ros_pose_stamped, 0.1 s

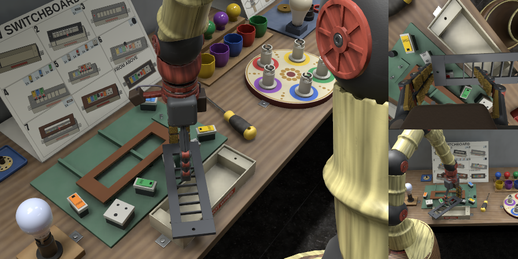R 500 -199 853, 0 1 -100, -78 62 0, 97. Camera 27 243 1533, 51 -52 -68, -72 -69 -1
pose: {position: {x: 0.4999, y: -0.1990, z: 0.8525}, orientation: {x: -0.435, y: 0.900, z: 0.002, w: 0.002}}
gripper: {position: 0.0967}

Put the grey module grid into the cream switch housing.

pose: {position: {x: 0.4737, y: -0.2245, z: 0.8531}, orientation: {x: -0.284, y: 0.959, z: 0.001, w: 0.000}}
gripper: {position: 0.0922}
